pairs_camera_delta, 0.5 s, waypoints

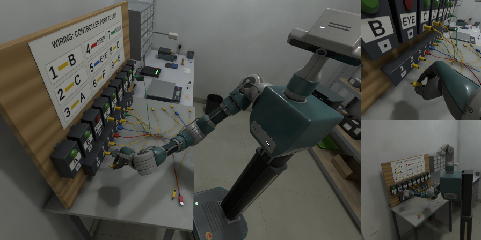R -281 194 747, -67 62 41, -18 -67 72, 2, tips 15 34 124, 17 57 126, 7 45 63, -10 42 56, -22 41 51. Base. Camera 1562, 15 -75 -65

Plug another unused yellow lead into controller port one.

position x=-31 y=+1 z=+24 rotation rx=-2.4 ry=+11.3 rz=+10.8 grip=-2 thumb thumb_x=+3 thumb_y=+15 thumb_z=-4 index index_x=+2 index_y=-14 index_z=-6 middle middle_x=+0 middle_y=-1 middle_z=+0 ring ring_x=+0 ring_y=+0 ring_z=+0 little little_x=+0 little_y=+0 little_z=+0 | base forward=+0 left=+0 turn_left=+0.0
